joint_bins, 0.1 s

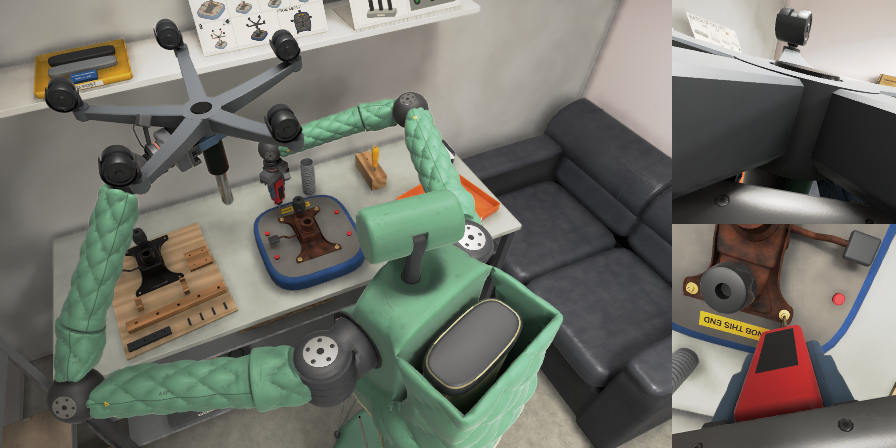R joints 102 36 -114 92 -80 73 -137, 850 -170 1009, -1 0 -100, -17 98 0, 42. L joints 82 55 -33 120 144 -44 -20, 532 151 1638, -4 -100 7, -100 4 0, 49. Torso joints 731. Base. Camera -294 517 2251, 51 -44 -74, -67 -74 -3

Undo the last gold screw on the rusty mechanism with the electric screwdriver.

129 128 127 128 129 128 128 74 128 128 128 128 128 128 128 92 129 128 128 128
